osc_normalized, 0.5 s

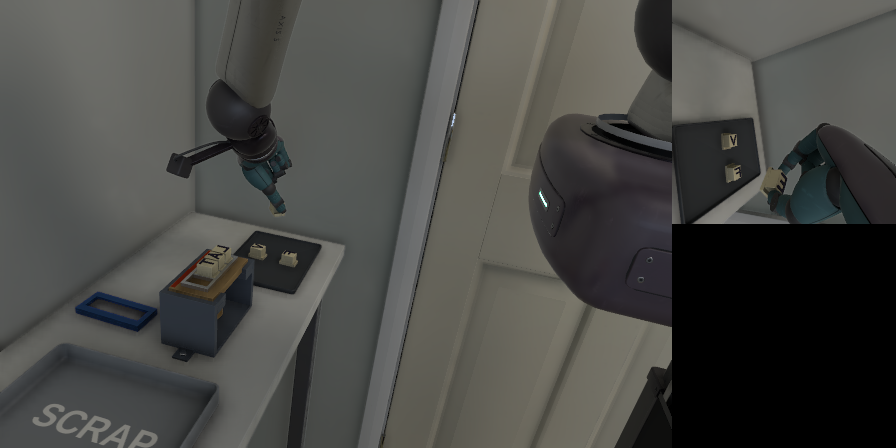R 498 -224 147, -38 -36 -85, 64 -77 4, 9, tips 15 30 124, 15 62 125, 7 45 62, -10 43 56, -22 42 51. Base. Camera 223 472 465, 22 -88 -42, -95 -29 12

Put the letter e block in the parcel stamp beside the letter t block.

[0.058, 0.451, 0.071, -0.058, -0.002, 0.548, 1.00, 0.000, 0.000, 0.000, 0.000, 0.000, 0.000, 0.000, 0.000, 0.000, 0.000, 0.000, 0.000, 0.000, 0.000, 0.000, 0.000, 0.000, 0.000]
